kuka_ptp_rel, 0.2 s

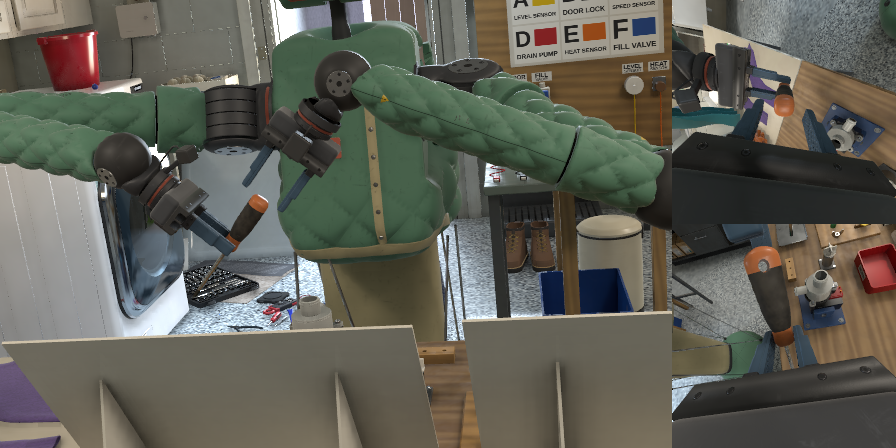R joints 115 67 -114 134 -58 43 142, 552 -147 198, 0 71 -70, 100 0 0, 26. L joints 76 34 -60 129 93 -73 -88, 551 -73 276, 0 -66 -75, 0 75 -66, 55. Torso joints 632. Camera 1869 260 584, -95 -17 -27, -14 98 -12

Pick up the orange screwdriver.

R: GRIP(11.0)
L: PTP_REL {A1 -1.41, A2 -2.09, A3 -2.23, A4 -0.45, A5 -3.73, A6 1.06, A7 0.87}
